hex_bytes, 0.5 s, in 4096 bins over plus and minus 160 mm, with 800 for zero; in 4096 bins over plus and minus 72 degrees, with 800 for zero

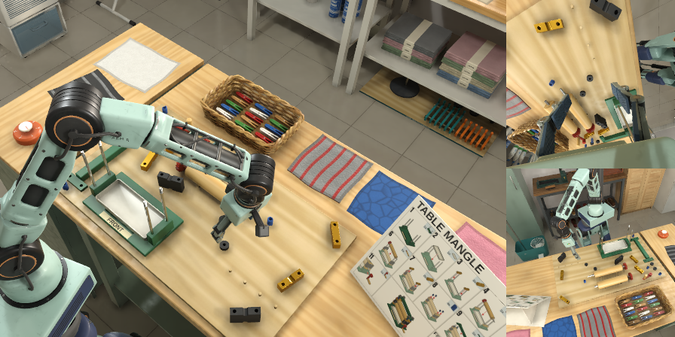R -12 1061 649, -17 97 18, -75 0 -66, 92. Base. Camera 1253, 3 79 61, 100 -3 0

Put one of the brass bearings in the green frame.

D425F89E781E788841546800800800
